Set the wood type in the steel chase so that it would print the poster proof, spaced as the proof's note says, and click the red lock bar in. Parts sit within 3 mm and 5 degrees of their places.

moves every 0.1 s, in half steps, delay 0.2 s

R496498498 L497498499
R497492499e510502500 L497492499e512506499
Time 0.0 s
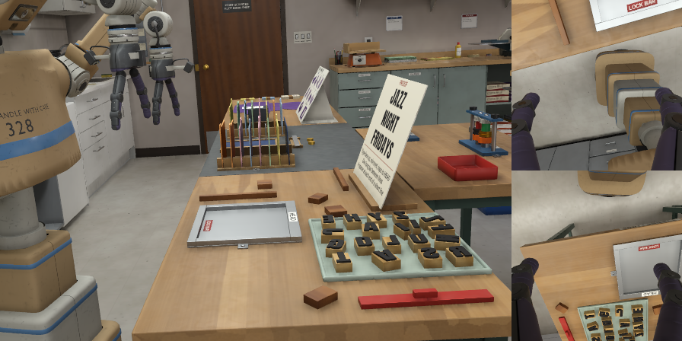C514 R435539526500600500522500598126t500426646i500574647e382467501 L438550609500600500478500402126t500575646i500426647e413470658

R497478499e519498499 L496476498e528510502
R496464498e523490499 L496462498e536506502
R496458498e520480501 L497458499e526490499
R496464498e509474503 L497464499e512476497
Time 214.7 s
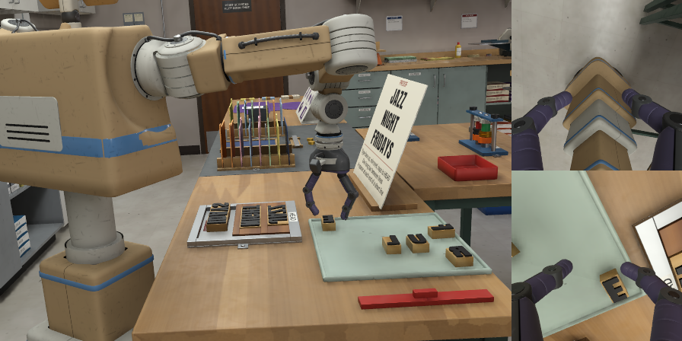C514 R542600536499600501419499559053t500465646i500535646e540508486 L379588632500600501597500524056t500537646i500464647e333494639

R583496444499530498500
R577496442501530497500e492500481
R571496441499530496500
R566496440498532497500
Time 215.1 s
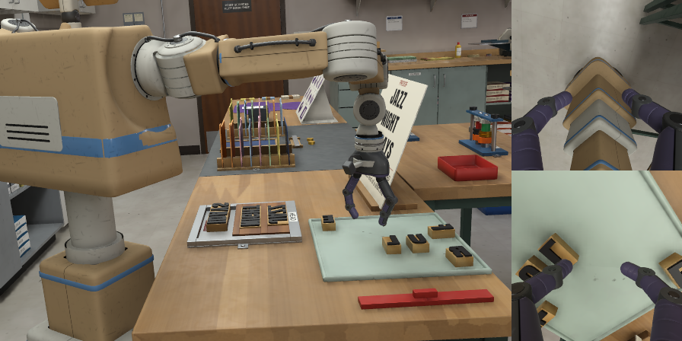C514 R560600523499600501434499575053t500465646i500535646e538510479 L380588631500600501597500524056t500537646i500464647e333494639

R559498440499530498500
R555498438499530498500
R549498437499530498500
R544498436499530498500
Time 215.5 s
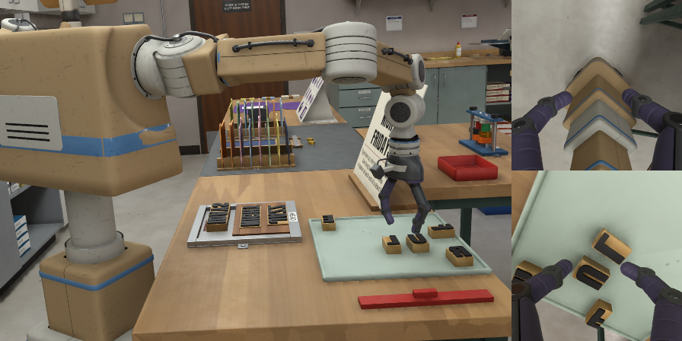C514 R574600510499600501453499588053t500465646i500535646e538511477 L380588631499600501597500524056t500537646i500464647e333494640

R540498434499530498500
R533498431498530497500
R529498432498530497500
R524500428499532498500
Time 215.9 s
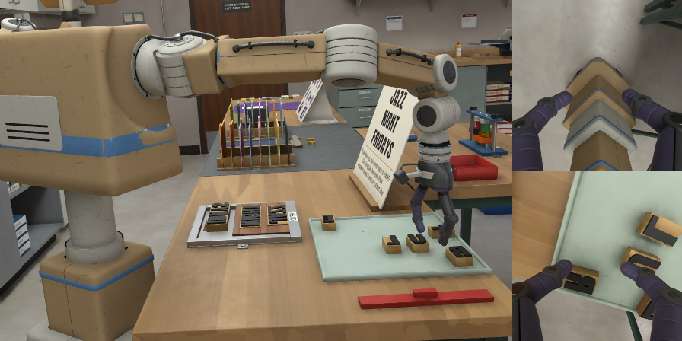C514 R584600496500600500474499597053t500465646i500535646e537512476 L380588631499600501597500524056t500537646i500464647e333494640

R520500426499530498500
R515500429499528498500
R509500436500526500500
R503498447500522500500
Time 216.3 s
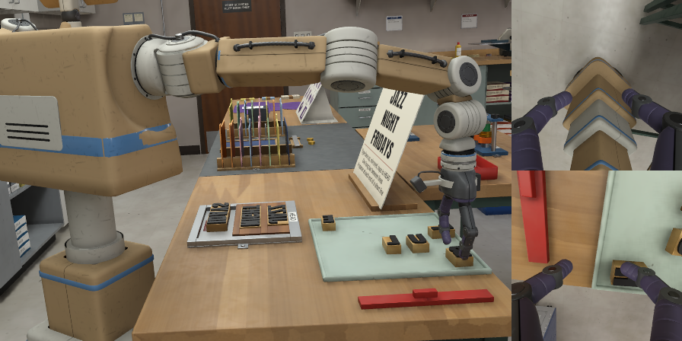C514 R589601481500600500497500600053t500465646i500535646e538514477 L380588631499600501597500524056t500537646i500464647e333494640

R499498460499516498500
R497498475499510498500
hold
hold
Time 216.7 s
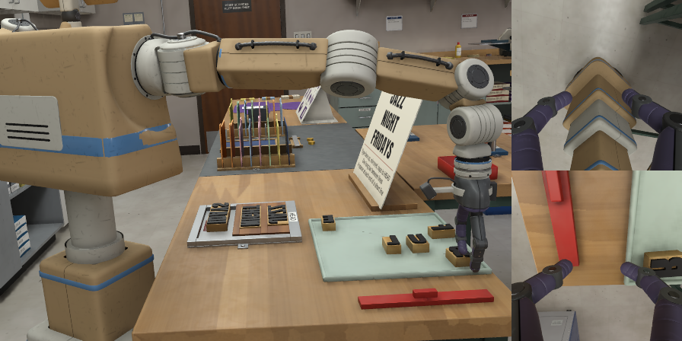C514 R590602472500600500509500600053t500465646i500535646e538515477 L379588631499600501597500524056t500537646i500464647e333494640

hold
hold
hold
R493496500
R491496501
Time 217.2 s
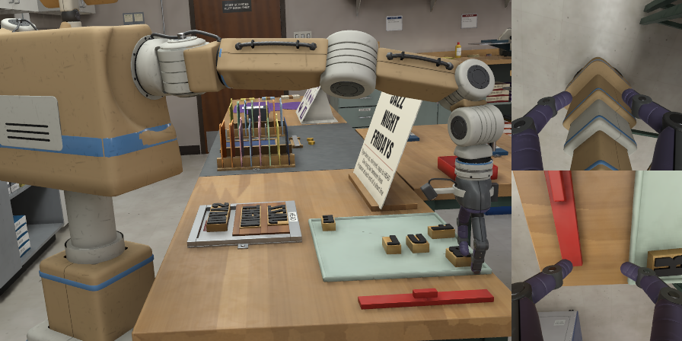C514 R590602472500600500510500600053t500465646i500535646e538515477 L380588631499600501597500524056t500537646i500464647e333494640

hold
hold
hold
B500500508
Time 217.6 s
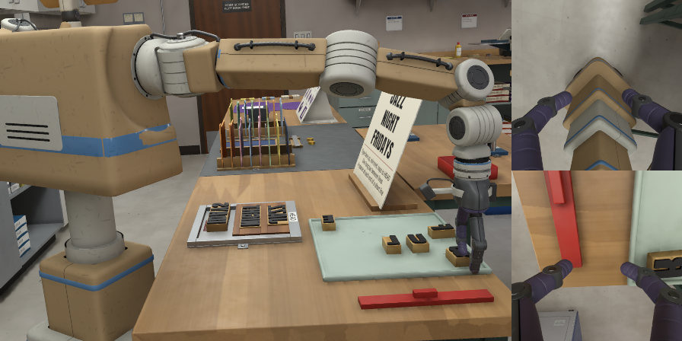C514 R589602472500600500510500600053t500465646i500535646e537515476 L379588631499600501597500524056t500537646i500464647e333494640

B500500525
B500500540
R496494501 B500499544
B500499538
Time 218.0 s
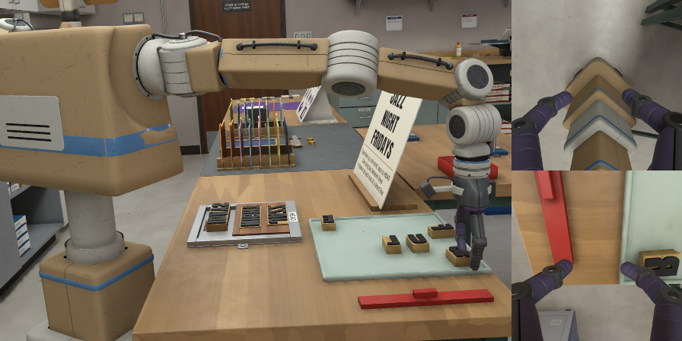C514 R592602481500600500505500600053t500465646i500535646e540515484 L375588630499600501596500529056t500537646i500464647e326494635

B500500521
hold
hold
hold
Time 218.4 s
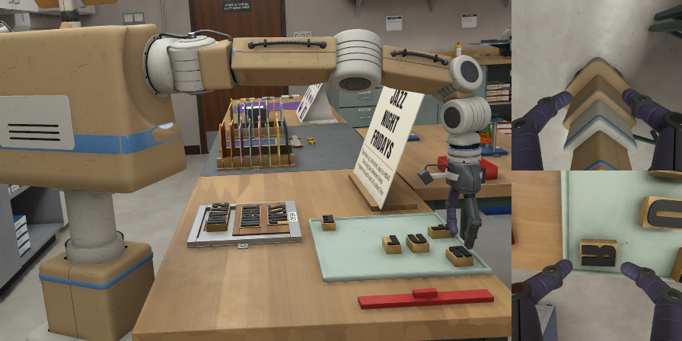C514 R596601498500600500496500600053t500465646i500535646e544515494 L366588627499600500593500538056t500537646i500464647e319494629

hold
R493512500
R491526501
R492534498
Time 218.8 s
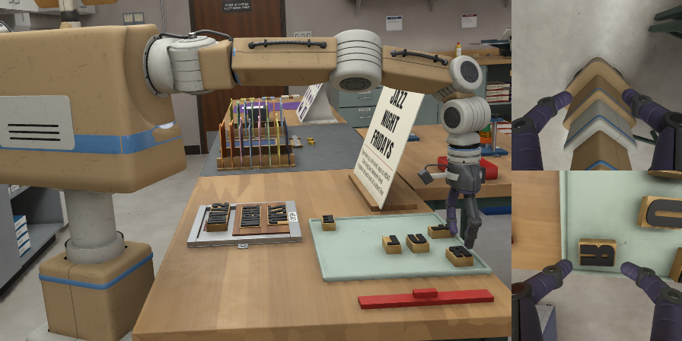C514 R596601498500600500496500600053t500465646i500535646e543515494 L366588627499600501593500537056t500537646i500464647e319494629

R494530499
R496518498500500500500
hold
R497496499
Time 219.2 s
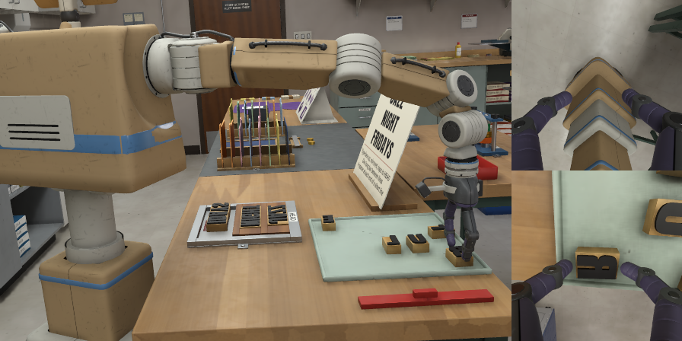C514 R595609498500600500496500600053t500465646i500535646e543518494 L366588627499600500593500537056t500537646i500464647e319494629

hold
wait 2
R498496501
hold
hold
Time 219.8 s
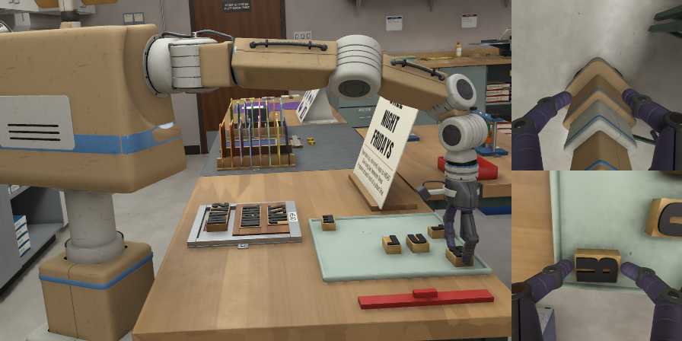C514 R595610498500600500496500600053t500465646i500535646e543518494 L366588627499600501593500537056t500537646i500464647e319494629

R499494498
hold
hold
Rt500505500i500495500
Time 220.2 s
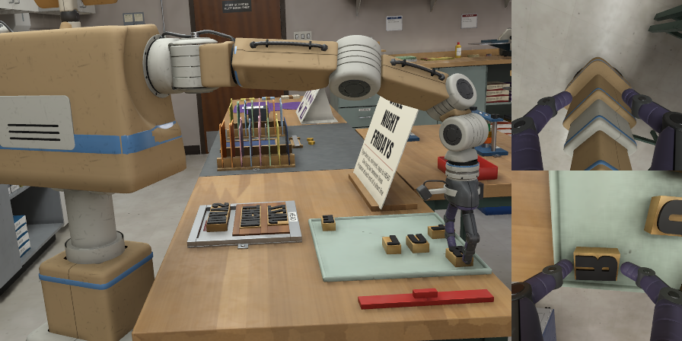C514 R595609498500600500496500600053t500465646i500535646e543518495 L366588627499600501593500537056t500537646i500464647e319494629

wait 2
Rt500501500i500499500
Rt500504499i500493499
Rt500509498i500486497
Rt500511498i500483496
hold
R496484498t500512497i500483496
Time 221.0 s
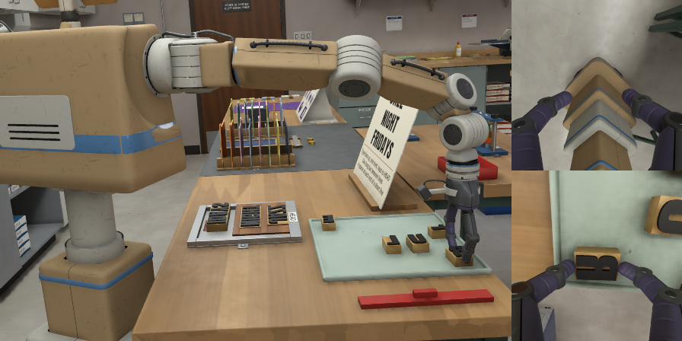C514 R595609498500600500496500600046t500469646i500531646e543518495 L366588627499600501593500537056t500537646i500464647e319494629

R497460499
R490452507500490500500
R480460516500472500500
R467474530500450500500
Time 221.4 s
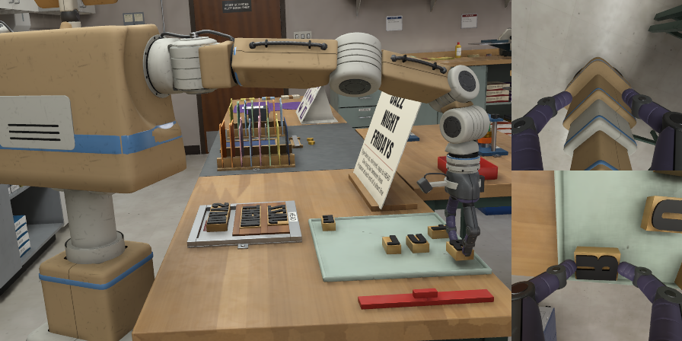C514 R595603499500600500493500600045t500469646i500531646e543515493 L366588627499600501593500537056t500537646i500464647e319494629

R455486540500428500500
R445490550500412500500
R438492555500404500500
R435492554500404500500
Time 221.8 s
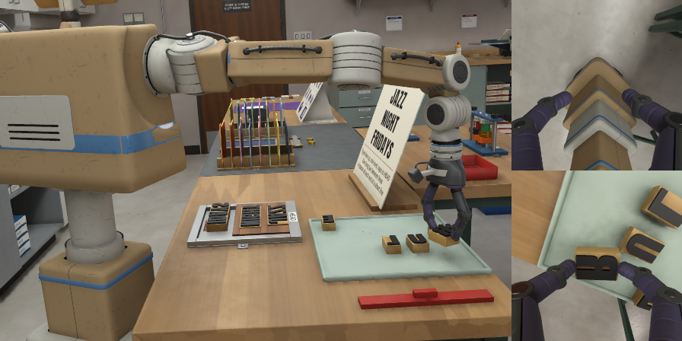C514 R588600505501600500453500588045t500469646i500531646e542514486 L366588627499600500593500537056t500537646i500464647e319494629

R431494555499400503500
R429494551499402503500
R425494554501400502500
R421496551501402502500
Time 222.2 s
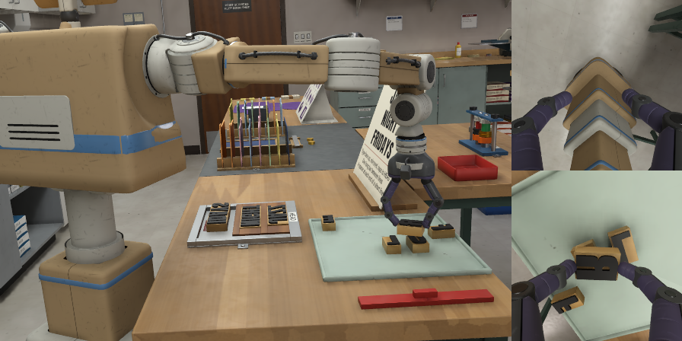C514 R574599517501600499406501535045t500469646i500531646e540515480 L366588627499600500593500537056t500537646i500464647e319494629

R419496551499400503500
R417496549499402503500
R415498549501402502500
R411498547501402502500
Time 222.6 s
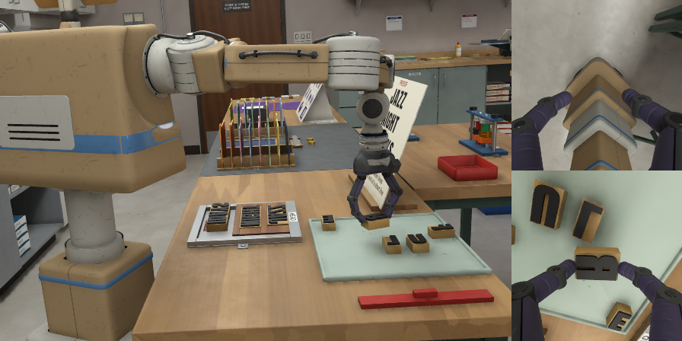C514 R555599530501600499412501453045t500469646i500531646e540515482 L366588627499600501593500537056t500537646i500464647e319494629

R408498546499402503500
R405498546499402503500e515484558 Le500500500
R402498545499400503500
R401498543501402502500
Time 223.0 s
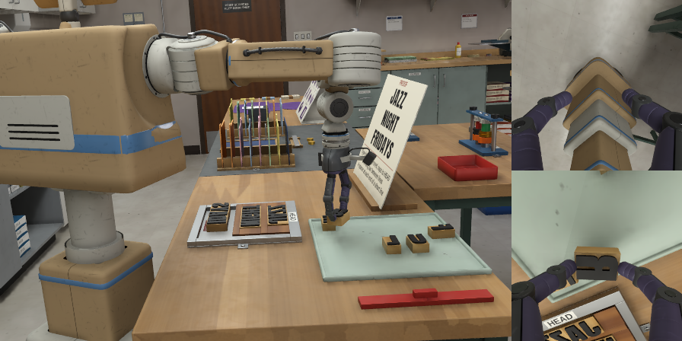C514 R536599539501600500467500406045t500469646i500531646e543513491 L366588627499600501593500537056t500537646i500464647e319494629

R398502543499404503500
R396500542499402503500
R395500541499402503500
R387502541501402502500e475490641
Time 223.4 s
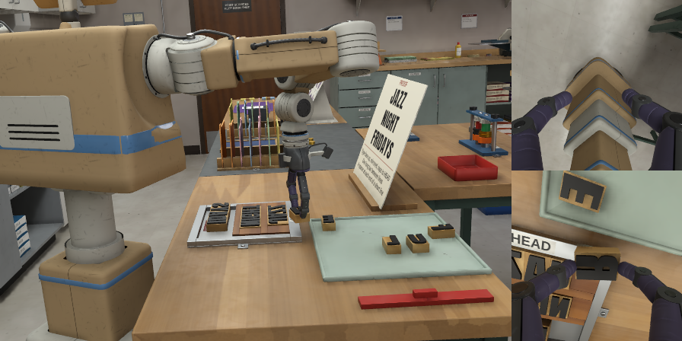C514 R515600549501600500539499408045t500469646i500531646e544509511 L366588627499600501593500537056t500537646i500464647e319494629

R386502539500404500500e457494650
R388502535498406501500e440490646
R398502531499416503500e426486626
R418500525501432502500e432488595
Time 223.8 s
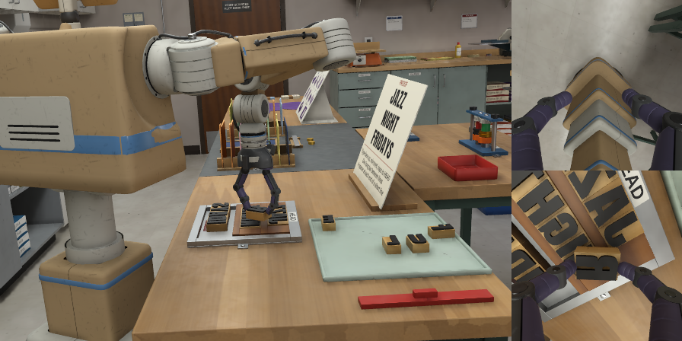C514 R493601556501600500587499451045t500469646i500531646e538508536 L366588627499600500593500537056t500537646i500464647e319494629

R436500517501448502500
R462500509501470502500
R487500502501488502500
hold
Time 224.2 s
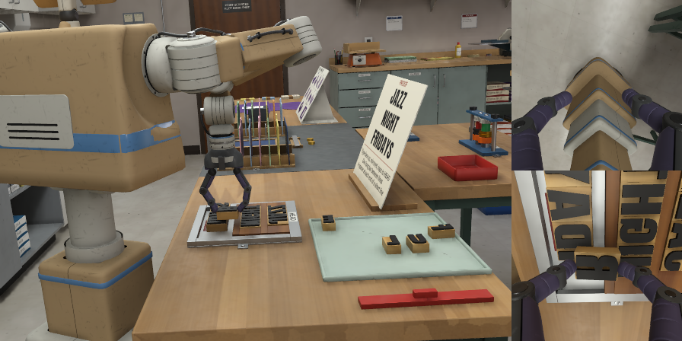C514 R477601561501600500600499496045t500469646i500531646e523506558 L365588627500600500593500537056t500537646i500464647e319493629

hold
hold
hold
hold
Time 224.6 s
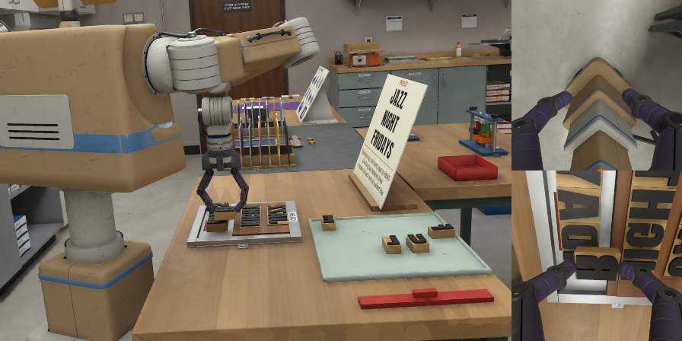C514 R476601561500600500600500498045t500469646i500531646e522507559 L366588627500600500593500537056t500537646i500464647e319493629

R502500496
hold
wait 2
B496501501
B485503502
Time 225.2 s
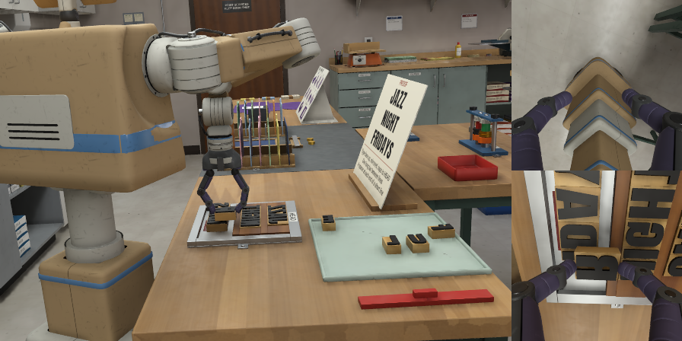C514 R476602561500600500600500498045t500469646i500531646e522507559 L366588627500600500593500537056t500537646i500464647e319493629

B475504502
B475505502
B485503502
hold
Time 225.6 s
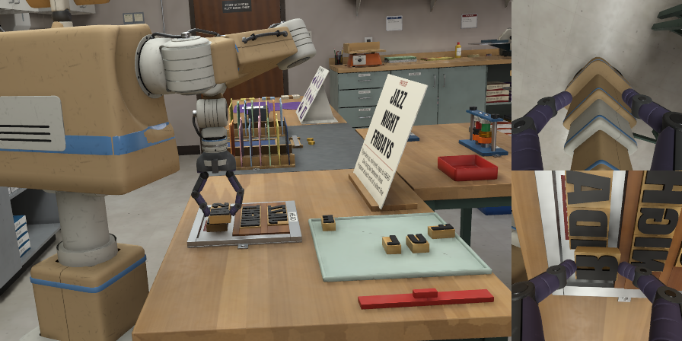C514 R472602555500600500600500499045t500469646i500531646e519507555 L361588621500600500593500538056t500537646i500464647e315493623

hold
hold
hold
hold
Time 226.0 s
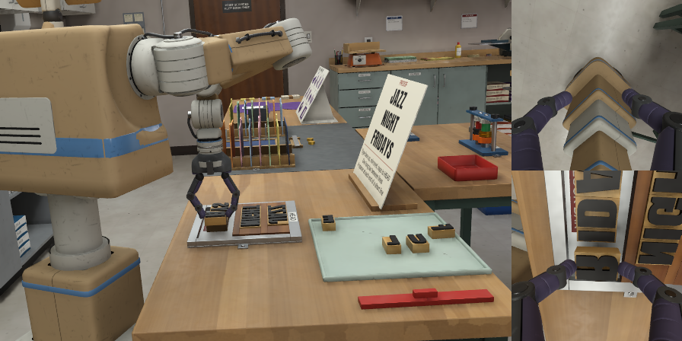C514 R471602554500600500600500499045t500469646i500531646e517507552 L360588620499600500592501538056t500537646i500464647e313494620

hold
hold
R500498500
R497500499
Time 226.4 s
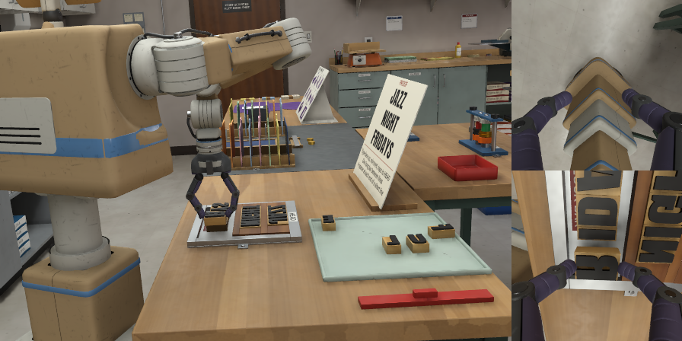C514 R471602554500600500600500499045t500469646i500531646e517507552 L359588619500600500592500538056t500537646i500464647e313493620

R497512499
R499526498
R501530502
R499528503
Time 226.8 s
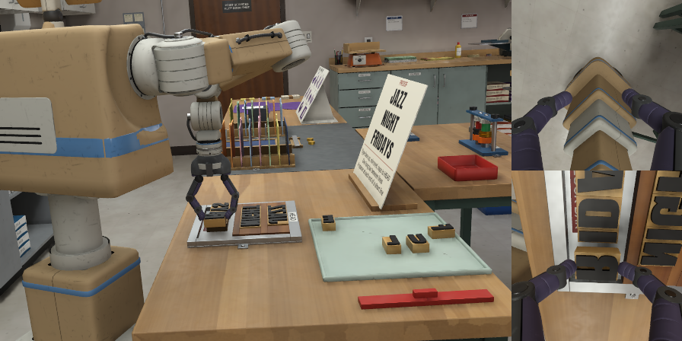C514 R470604554500600500600500499045t500469646i500531646e516508552 L359588619500600500592500538056t500537646i500464647e313493620

R498518501
R500508500
R500502500
hold
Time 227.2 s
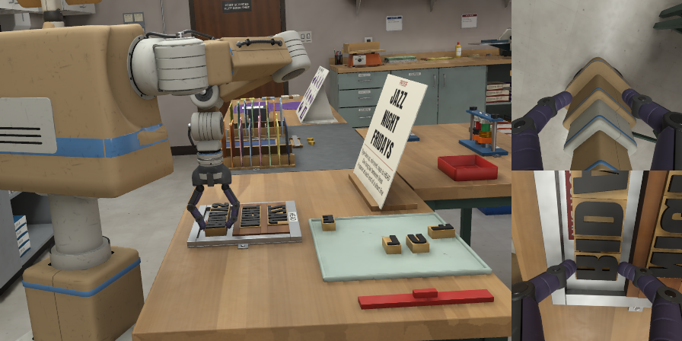C514 R470609555500600500600500499045t500469646i500531646e516514553 L359588619500600500592500538056t500537646i500464647e313493620

hold
Rt500505499i500491498
Rt500499500i500499500
Rt500498500i500502500
Rt500497500i500503500
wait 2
R499488496t500499500
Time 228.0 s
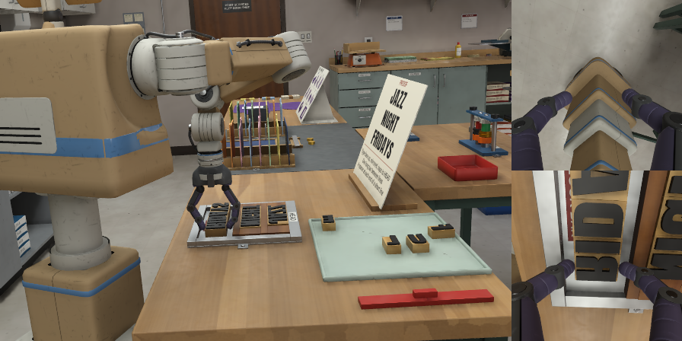C514 R470610555500600500600500499050t500466646i500533646e516514553 L359588619500600500592500538056t500537646i500464647e313493620

R499468496i500501500
R513458494500508500500t500499500
R540460487500522500500
R573472479500538500500
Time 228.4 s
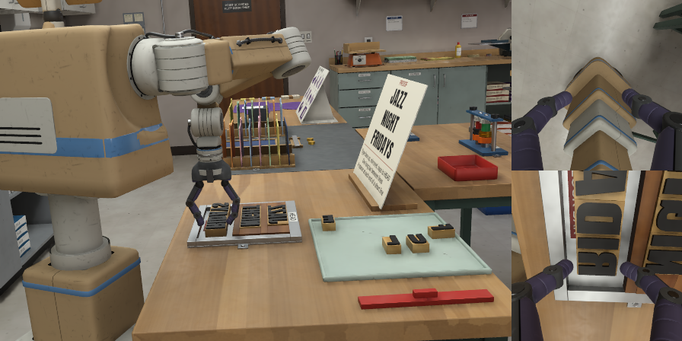C514 R470605555500600500600500499052t500465646i500534646e516512553 L359588619500600500592500538056t500537646i500464647e313493620

R601484470500554500500
R617490461498566501500e575490359
R623492460500572500500
R623492457499574498500
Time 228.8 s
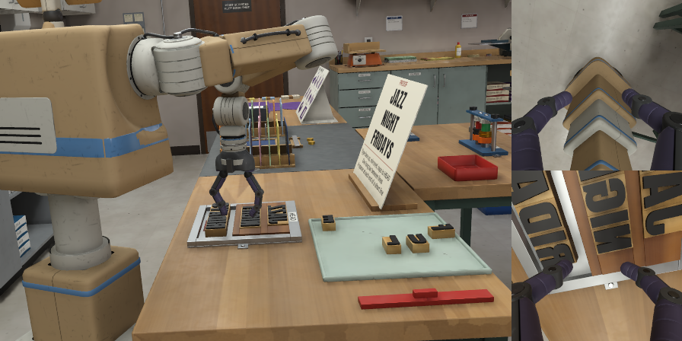C514 R491600549499600500592501461053t500465646i500535646e533506528 L360588619500600500592500538056t500537646i500464647e312493620

R619494455499574498500
R618494453499576498500
R614494454499574498500
R611494453499574496500
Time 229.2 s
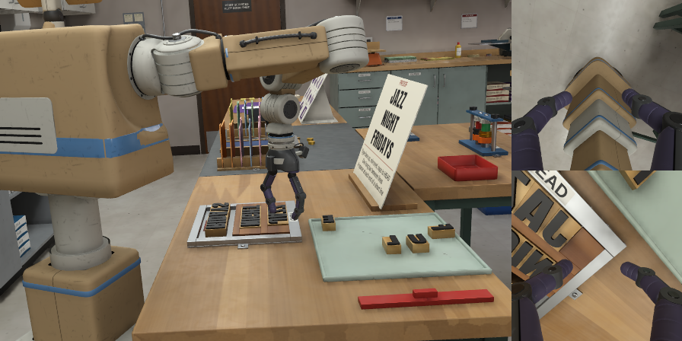C514 R517599541499600500557501418053t500465646i500535646e539509497 L360588619500600500592500538056t500537646i500464647e312493620

R603494452499574496500
R599496449499574498500
R596496449499572498500
R592496447498574497500
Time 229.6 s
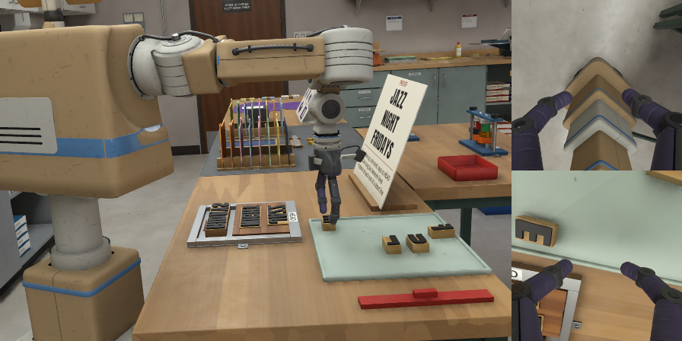C514 R540599531499600501505501400053t500465646i500535646e537513481 L360588619499600500592500538056t500537646i500464647e313493620

R588496447498574497500
R585496447498574497500
R581496445498574497500
R579498441498576497500
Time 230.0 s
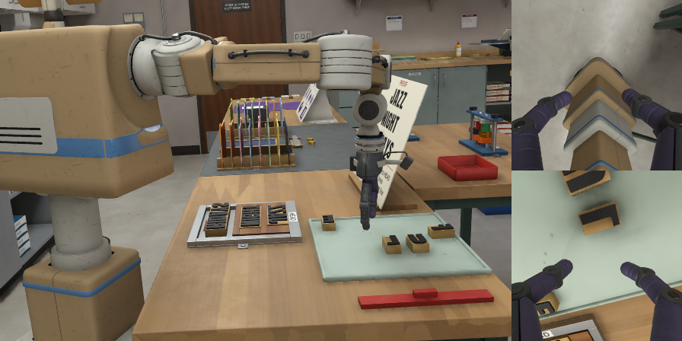C514 R558599521499600500458500409053t500465646i500535646e536514476 L360588619499600500592500538056t500537646i500464647e313493620

R571498441498574497500
R567498442498574497500
R566498438498576497500
R559500440498572497500
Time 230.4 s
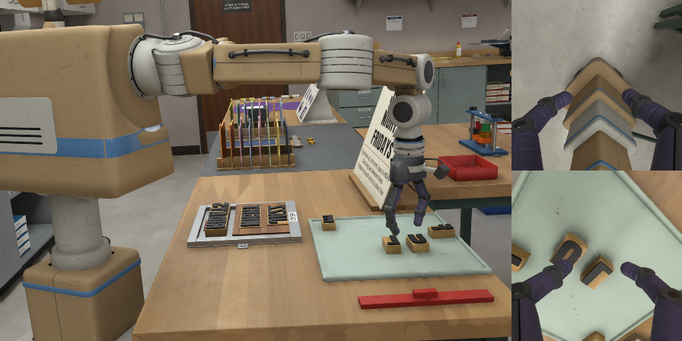C514 R576599507499600500412499452053t500465646i500535646e536514477 L360588619499600501592500538056t500537646i500464647e313493620

R550500446499564498500
R540498456499552498500e509496545
R526498468499536496500e508498529
R515494480499522496500e504500517
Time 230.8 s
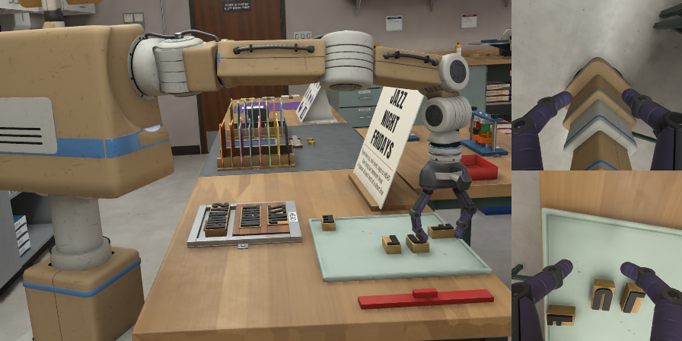C514 R588600495499600500400499498053t500465646i500535646e538514486 L360588619499600501592500538056t500537646i500464647e312494620

R504498488499510498500e501504512
Re500504507
hold
hold
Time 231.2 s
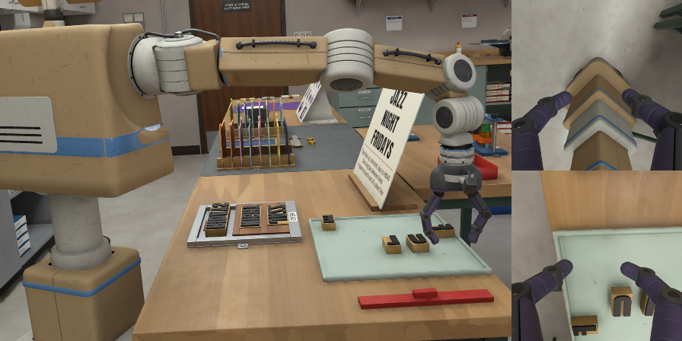C514 R590600493500600500400500509053t500465646i500535646e538514488 L360588619499600500592500538056t500537646i500464647e313494620

hold
hold
R492496498
hold
hold
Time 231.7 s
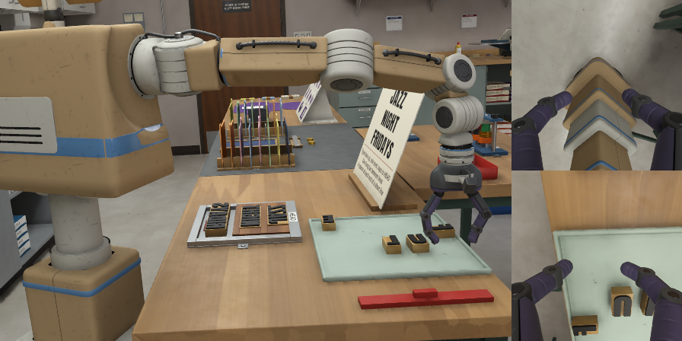C514 R590600493500600500400500508053t500465646i500535646e538514487 L360588619499600500592500538056t500537646i500464647e313493620

hold
R496496501
B505500505
B515500516
B525501527
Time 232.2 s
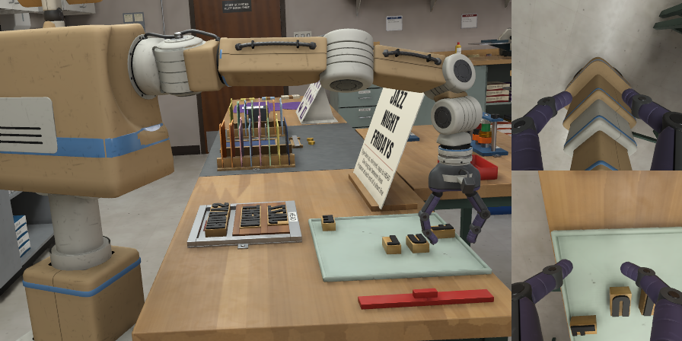C514 R590600494500600500400500508053t500465646i500535646e539514488 L359588619499600501592500539056t500537646i500464647e312493620

R499496506498500501500 B532502534
B532502534
B526501528
B516500517
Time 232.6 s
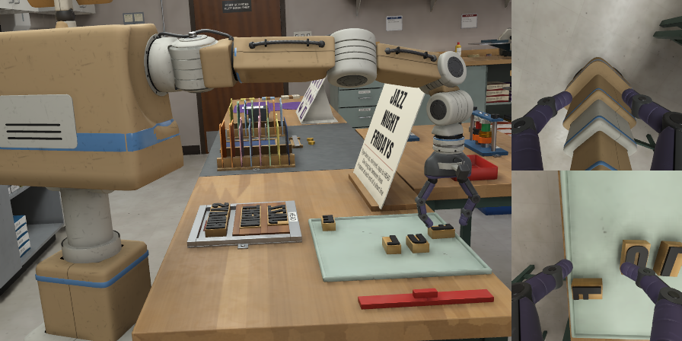C514 R595600520500600500400500500053t500465646i500535646e544514506 L356588626499600500589500546056t500537646i500464647e309494623

hold
hold
hold
hold
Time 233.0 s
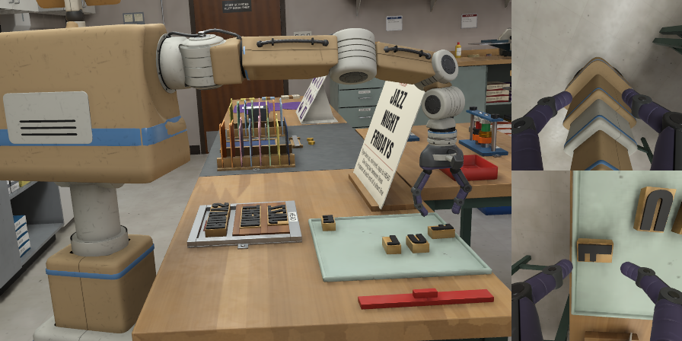C514 R597600532500600500400500496053t500465646i500535646e547514520 L353588628499600501587500549056t500537646i500464647e306493624

hold
hold
hold
hold
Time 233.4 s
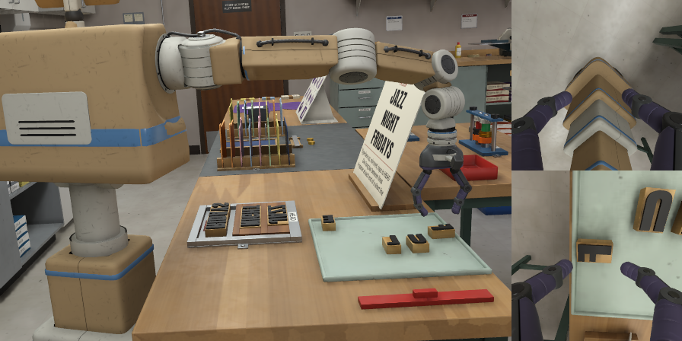C514 R597600533500600500400500496053t500465646i500535646e547514521 L353588629499600500587500550056t500537646i500464647e306493624

hold
hold
R501516497
R503536493
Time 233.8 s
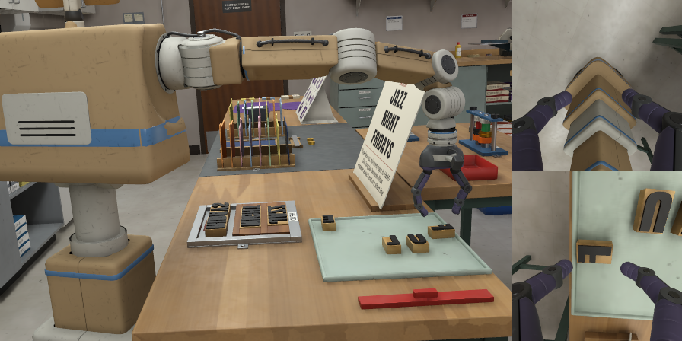C514 R597600533500600500400500496053t500465646i500535646e547514521 L353588629499600500587500549056t500537646i500464647e306493624

R501540494
R498534497
R496518498
hold
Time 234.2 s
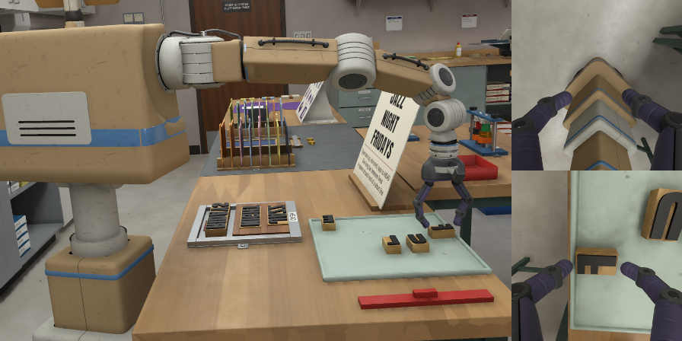C514 R598609532500600499400500496053t500465646i500535646e547518523 L353588629499600500587500549056t500537646i500464647e306493624

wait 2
R497496499
hold
Rt500504500i500495500
hold
Rt500504500
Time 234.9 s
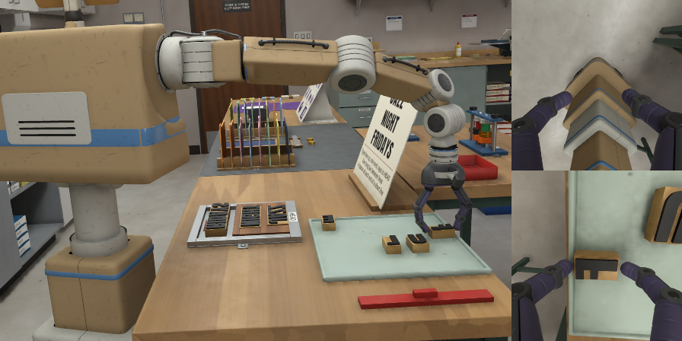C514 R598610532500600500400500496053t500465646i500535646e547518523 L353588629499600500587500549056t500537646i500464647e306493624

Rt500501500i500499500
Rt500504500i500493499
Rt500509498i500486497
Rt500511498i500483496
hold
R497482499t500512497i500483496
R497460499
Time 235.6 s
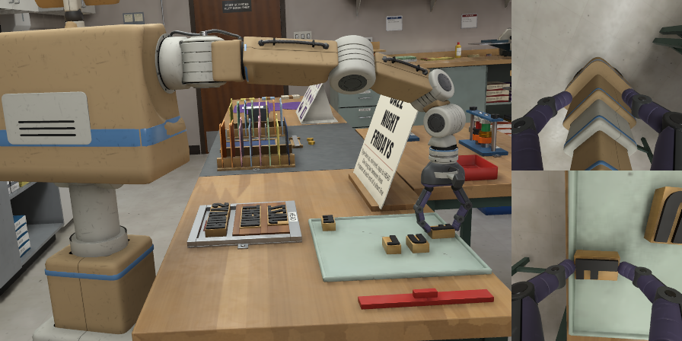C514 R598610532500600500400500496046t500468646i500531646e547518523 L353588629499600500587500549056t500537646i500464647e306493624

R492452506
R484460519
R470474535500498500500
R459486550500494500500
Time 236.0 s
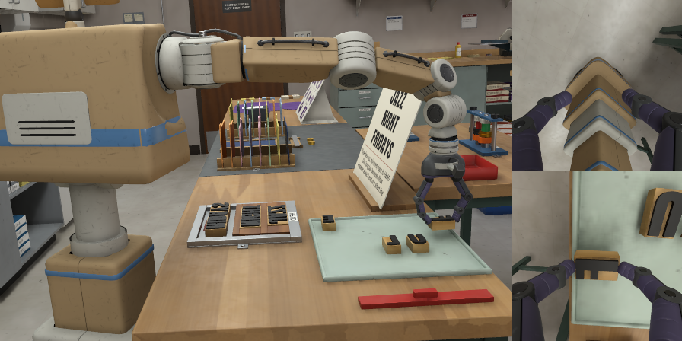C514 R597603533500600500400500496045t500469646i500531646e547515521 L353588629499600500587500549056t500537646i500464647e306493624

R451490560500492500500
R444492563500492500500
R438494562501494502500
R434494560501494502500
